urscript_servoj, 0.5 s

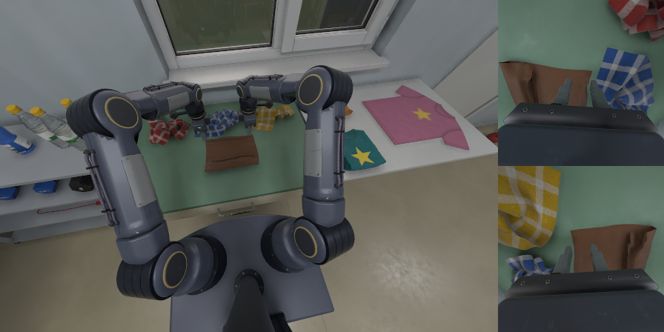R joints -9 53 5 72 -27 63 -63, 576 -107 825, 0 -1 -100, -100 0 0, 34. L joints -11 54 3 70 -24 63 -65, 581 103 826, 0 0 -100, 100 0 0, 34. Torso joints 435. Base. Head -10 60. Camera 39 -12 1432, 49 -9 -87, -18 -98 0
servoj([-0.1604, 0.9221, 0.0948, 1.2572, -0.4797, 1.0947, -1.0977]) # right
rq_move(176) # right
servoj([-0.1901, 0.9383, 0.0451, 1.2212, -0.4209, 1.1005, -1.1397]) # left
rq_move(175) # left
set_torso([0.435])
set_base([0.000, 0.000, 0.0000])
set_head([-0.1784, 1.0511])

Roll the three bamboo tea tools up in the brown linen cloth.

servoj([-0.1438, 0.9861, 0.0855, 1.2357, -0.4900, 1.0490, -1.1003]) # right
rq_move(185) # right
servoj([-0.1907, 1.0174, 0.0373, 1.1820, -0.4322, 1.0611, -1.1255]) # left
rq_move(187) # left
set_base([0.000, 0.000, -0.0005])
